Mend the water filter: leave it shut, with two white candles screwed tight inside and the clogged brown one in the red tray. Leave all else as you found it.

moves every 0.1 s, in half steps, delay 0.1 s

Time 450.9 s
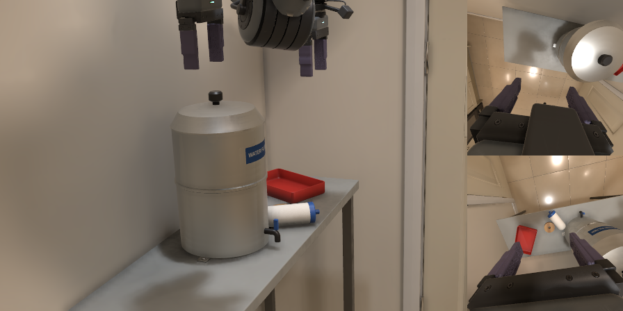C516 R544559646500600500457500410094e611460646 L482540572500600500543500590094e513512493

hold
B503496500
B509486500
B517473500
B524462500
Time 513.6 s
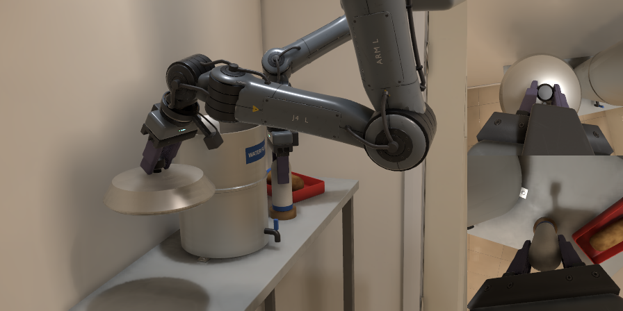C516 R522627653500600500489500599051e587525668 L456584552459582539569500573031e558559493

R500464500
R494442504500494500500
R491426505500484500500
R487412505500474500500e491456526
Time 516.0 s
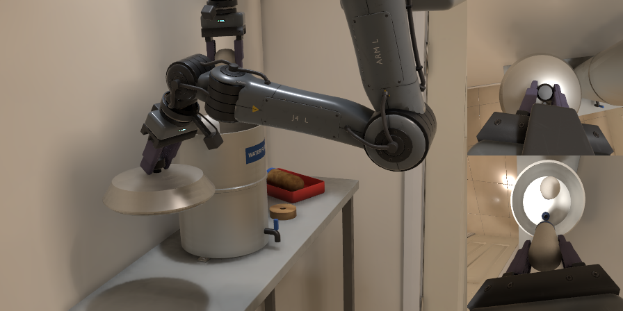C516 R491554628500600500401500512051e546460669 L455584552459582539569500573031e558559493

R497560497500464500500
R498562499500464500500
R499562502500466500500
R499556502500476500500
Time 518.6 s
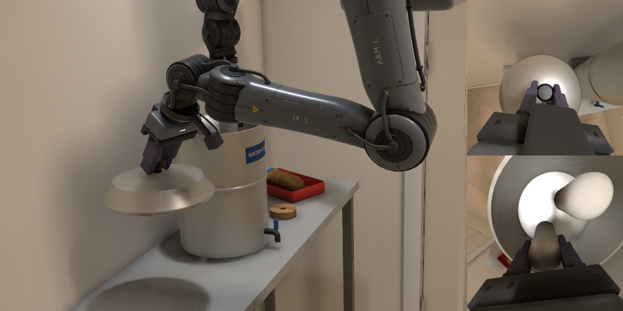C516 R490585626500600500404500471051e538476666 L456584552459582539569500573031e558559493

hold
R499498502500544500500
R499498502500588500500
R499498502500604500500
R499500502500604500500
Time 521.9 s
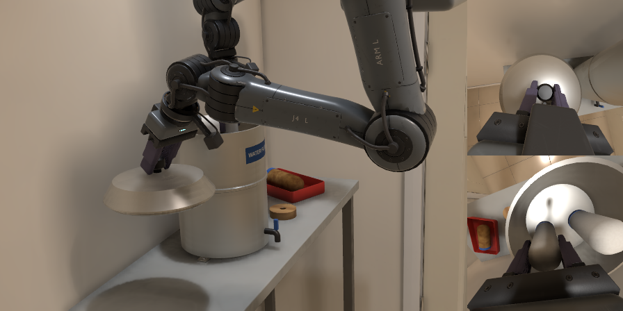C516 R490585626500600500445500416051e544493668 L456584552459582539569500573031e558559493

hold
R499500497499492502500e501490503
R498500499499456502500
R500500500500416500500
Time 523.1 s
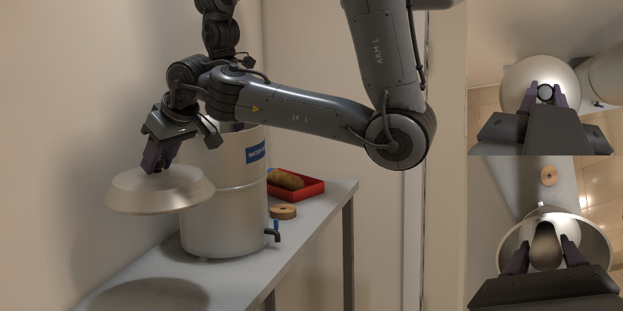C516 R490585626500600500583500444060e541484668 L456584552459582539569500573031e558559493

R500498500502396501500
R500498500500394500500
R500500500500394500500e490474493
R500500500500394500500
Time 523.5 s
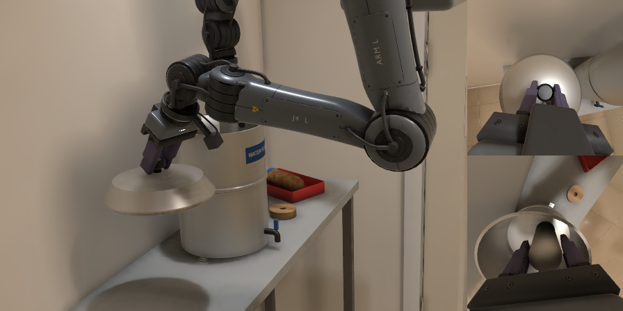C516 R490585626500600500595500531060e540480667 L456584552459582539569500573031e558559493

R498498499500394500500
R500500500500396500500
R500500500500396500500
R500500500499394502500e497488497
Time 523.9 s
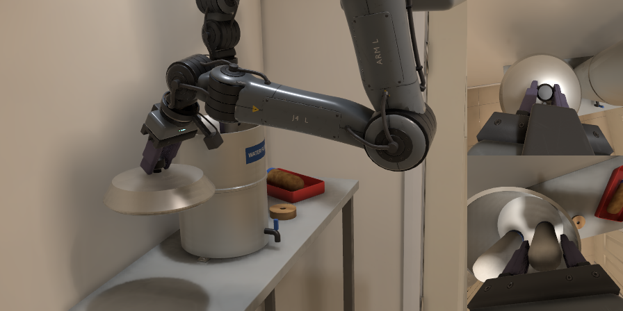C516 R490585626500600500543500590060e537474665 L456584552459582539569500573031e558559493

R500500500499394502500e502498501
R499500502500394500500e503502503
R500500500500396500500
R500500500500396500500e500500500
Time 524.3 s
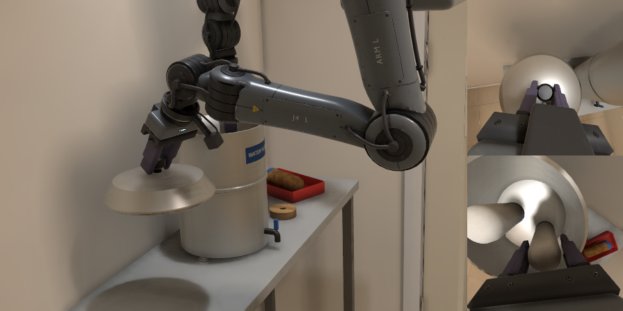C516 R490585626500600500464500593060e537473665 L456584552459582539569500573031e558559493

R500500500500394500500
R500500500500394500500e503504503
R498498499500394500500
R500500500500394500500e500502500
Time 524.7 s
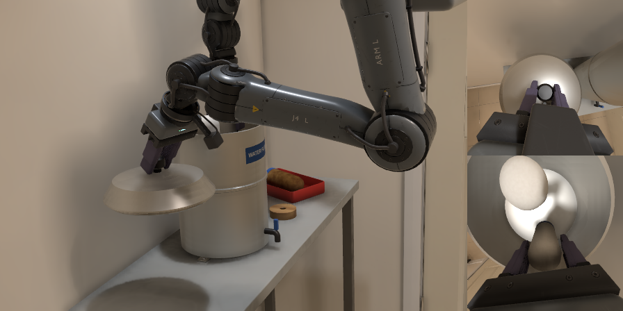C516 R490585626500600499408500538060e537473664 L456584552459582539569500573031e558559493

R497500501499394502500
R500500500500402500500e495492496
R500498500502440501500
R500500500500480500500
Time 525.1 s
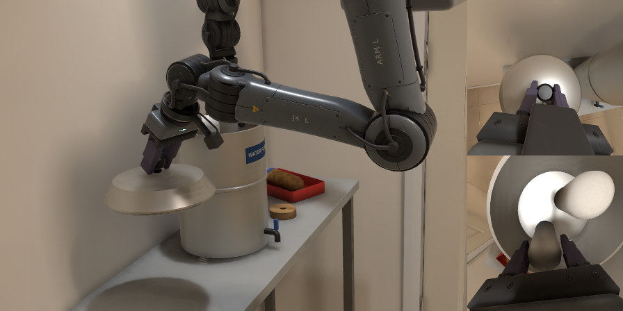C516 R490585626500600500406500466060e536472664 L456584552459582539569500573031e558559493

hold
R500500500500500500460
R500500500500502500460
R500500500500502500460
hold
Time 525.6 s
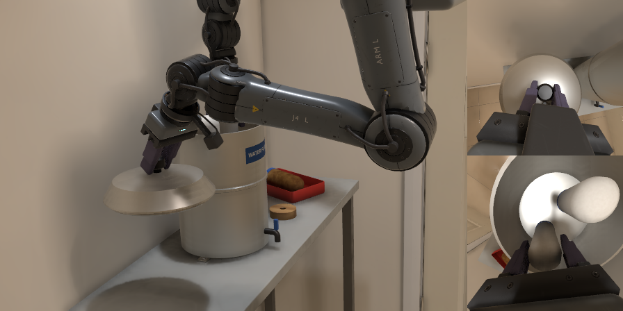C516 R490585626500600500407500462060e536471664 L456584552459582539569500573031e558559493

R500500500500500500460
R500500500500500500490
R500500500500500500490
R500500500500500500490
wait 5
R500500500500544500500
R500500500500590500500
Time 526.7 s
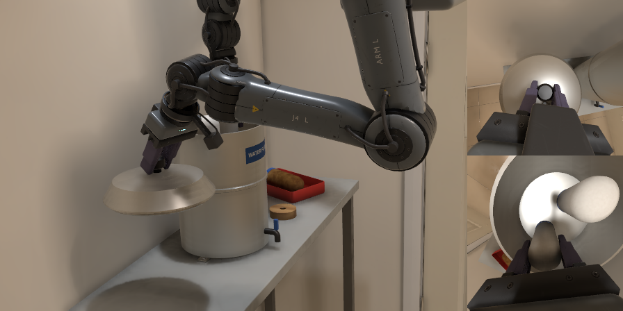C516 R490585626500600500407500463052e536471664 L456584552459582539569500573031e558559493

R500500500500604500500
R500500500500606500500
R498500499500606500500
R498500499498606499500
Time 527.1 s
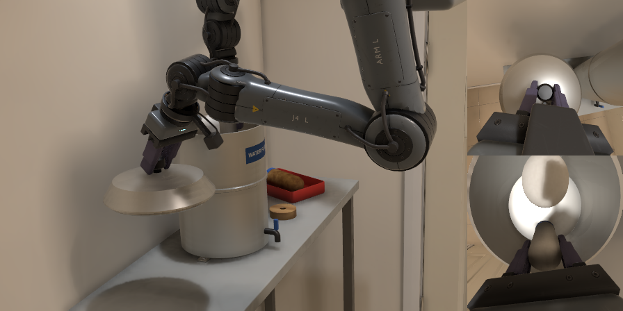C516 R490585626500600500406500535052e539477666 L456584552459582539569500573031e558559493

R498500499498606499500e510520507
R498500499498606499500
R497500501498606499500
R497500501498604499500
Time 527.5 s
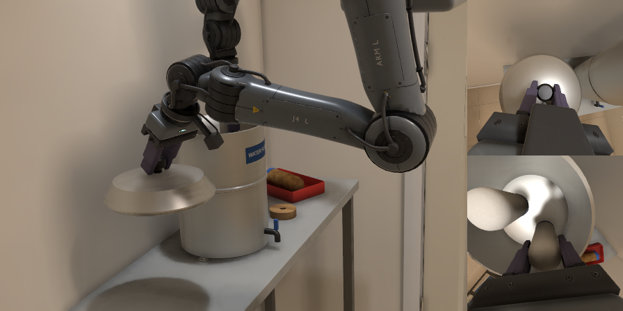C516 R490585626500600500461500592052e541482667 L456584552459582539569500573031e558560493

R497500501498606499500e507516503
R497500501499606502500
R497500501499606502500
R497500503497606501500
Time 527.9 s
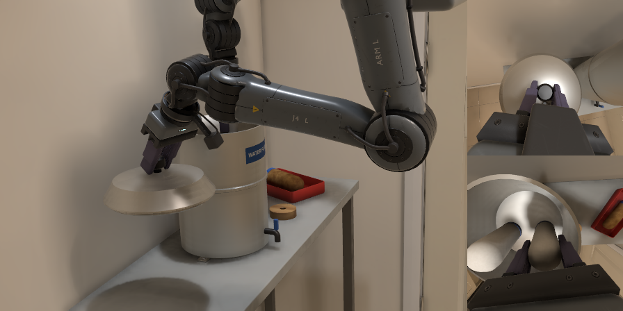C516 R490585626500600500530500595052e542486668 L456584552459582539569500573031e558559493

R497500503497606501500e506518501
R497500503499606502500e500498500
R498500504499606502500e503492503
R498500504499606502500
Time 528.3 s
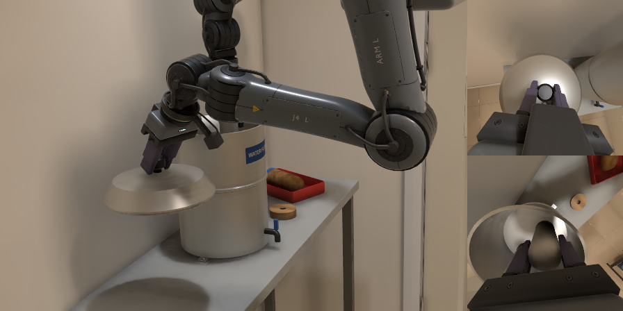C516 R490585626500600500594500535052e543489668 L456584552459582539569500573031e558559493

R498500504499606502500e502502501
R498500504499606502500e500498500
R498502504500606500500e502502501
R500502504500606500500e503494503
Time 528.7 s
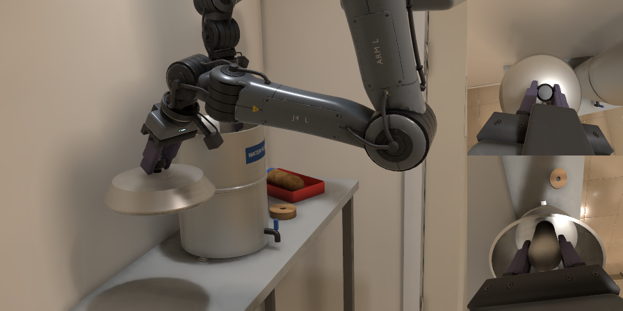C516 R490585626500600500594500465052e543489668 L456584552459582539569500573031e558559493

R501502503500604500500
R501502503500604500500e504506502
R501502503500606500500e500498500
R501502503500606500500
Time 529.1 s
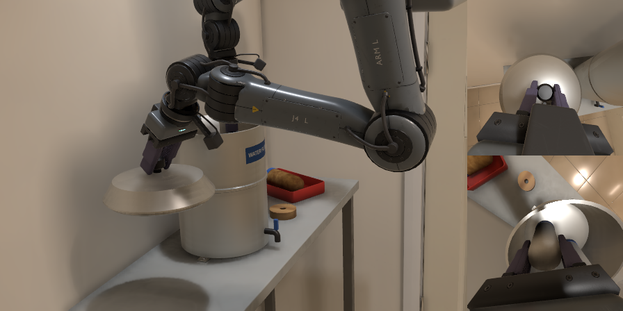C516 R490585626500600500530500405052e543490668 L456584552459582539569500573031e558559493

R501502503500606500500e507508503
R502502501500600500510
R502500501500562500508
hold
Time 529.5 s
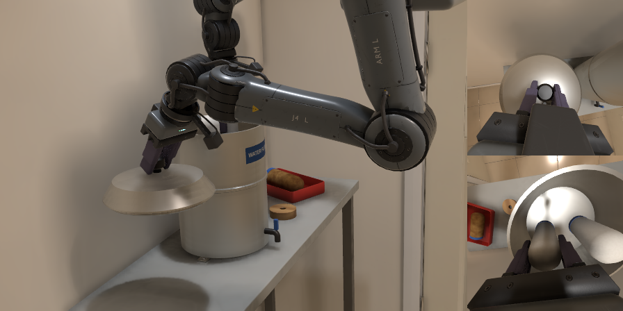C516 R490585626500600500453500412052e544491668 L456584552459582539569500573031e558559493

hold
R500500500500492500500
R498500499500456500500
R498500499500414500500
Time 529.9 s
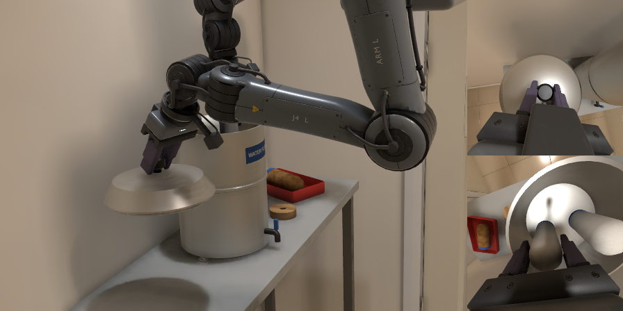C516 R490585626500600500447500415060e544492668 L456584552459582539569500573031e558559493

R500500500500396500500e494480499
R500500500500394500500
R500500500500396500500
R498500499500396500500e494476499
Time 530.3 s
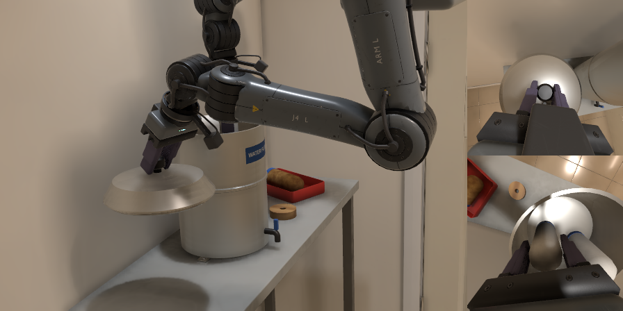C516 R490585626500600500517500401060e543488668 L456584552459582539569500573031e558559493

R498500499500394500500
R498498499500394500500
R500498500500394500500e495480498
R500500500499394502500
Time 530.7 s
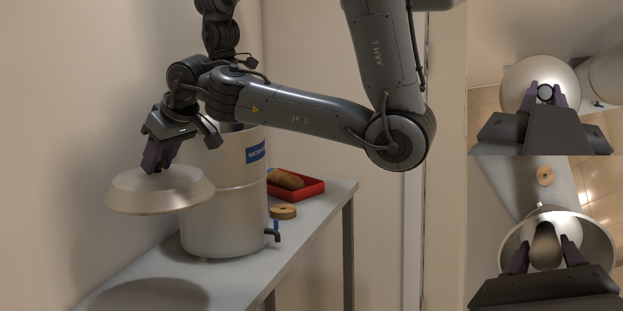C516 R490585626500600500583500444060e541484667 L456584552459582539569500573031e558559493

R500500500499396502500e489474495
R500500500500396500500
R499498502502394501500
R500500500502394501500
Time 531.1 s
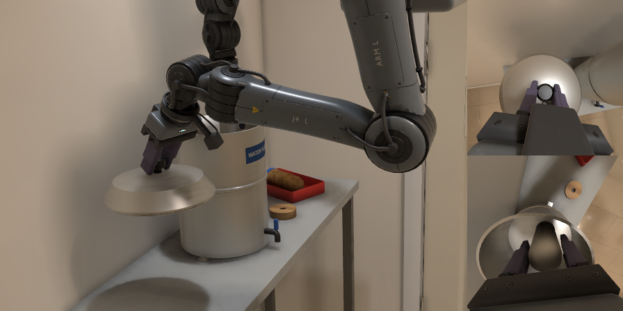C516 R490585626500600499598500521060e539479666 L456584552459582539569500573031e558560493

R500502500500394500500e489478491
R498500499500394500500
R499498502500394500500e495488496
R500500500500396500500
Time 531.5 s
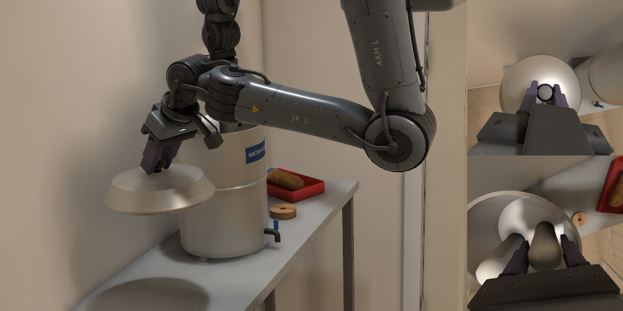C516 R490585626500600500551500586060e537474664 L456584552459582539569500573031e558559493

R500500500500396500500e500502500
R500500500499394502500
R500500500499394502500e505500504
R500500500500394500500e503504503
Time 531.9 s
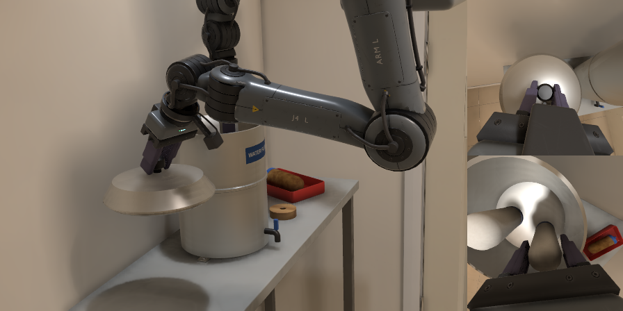C516 R490585626500600500474500596060e537473664 L456584552459582539569500573031e558559493

R500500500500396500500
R500500500500396500500e497500497
R499498502502394501500e500500500
R500500500500394500500e503504503
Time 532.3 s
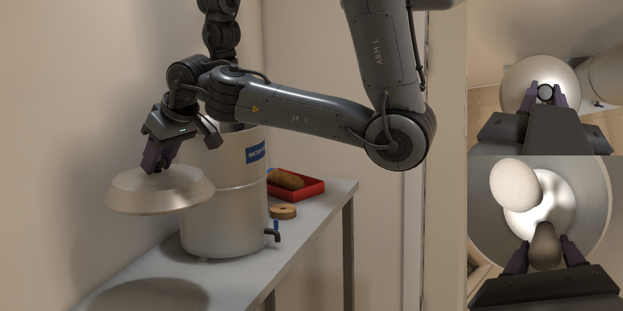C516 R490585626500600500412500548060e537473664 L456584552459582539569500573031e558559493

R498500499500394500500
R500500500500402500500
R500500500500440500500
R500500500500480500500
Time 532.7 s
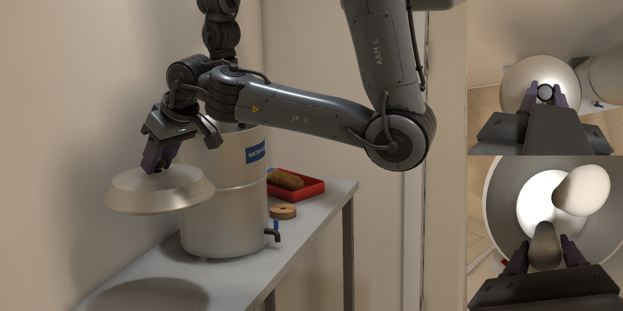C516 R490585626500600500402500479060e536471664 L456584552459582539569500573031e558559493

hold
R500500500500500500460
R500500500500500500460
R500500500500500500460
hold
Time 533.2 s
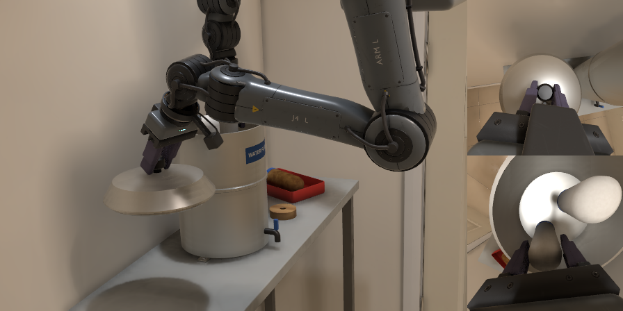C516 R490585626500600500407500462060e536471663 L456584552459582539569500573031e558559493

R500500500500500500460
R500500500500500500490
R500500500500500500490
R500500500500500500490
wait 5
R500500500500546500500
R500500500500590500500
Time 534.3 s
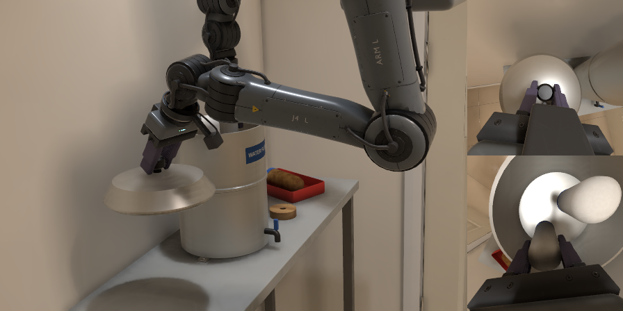C516 R490585626500600500407500462051e536471663 L456584552459582539569500573031e558559493

R500500500500604500500
R500500500500606500500
R498500499498606499500
R498500499498606499500
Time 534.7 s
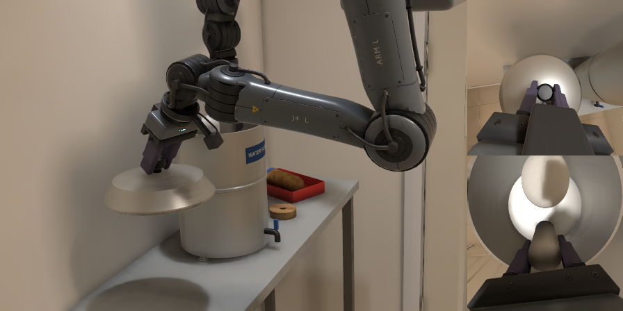C516 R490585626500600500406500535051e538476666 L456584552459582539569500573031e558559493

R498500499500606500500e510520507
R497500501500606500500
R497500501500604500500
R497500501500604500500e507516503
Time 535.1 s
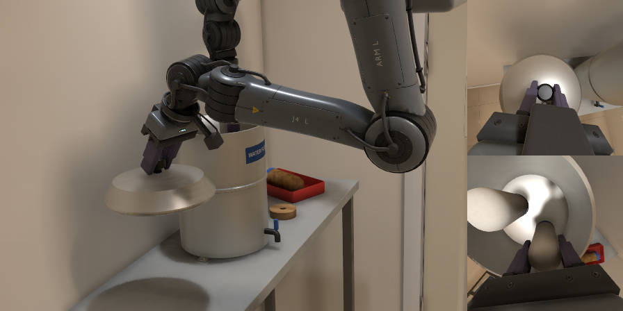C516 R490586626500600500461500592051e540482667 L456584552459582539569500573031e558560493

R497500501500606500500
R497500501500606500500
R497500501499606502500
R497500501499606502500
